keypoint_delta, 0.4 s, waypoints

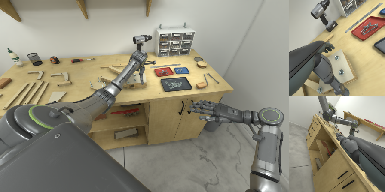R 332 573 383, -35 91 21, -78 -41 46, 26, tips 66 123 89, 30 164 123, 5 170 132, -20 166 123, -47 145 104. L -27 579 806, 0 100 0, 13 0 -99, 114, tips 18 31 137, 25 -142 137, 5 -142 137, -15 -143 133, -34 -139 109. Camera 1544, 0 70 72, 100 0 0

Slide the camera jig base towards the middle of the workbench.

R500500500496498502503502498i500501499m500500500r500500500l500500500 L485437486496501500503501501t499500499i500500500m500500500r500500500l500500500
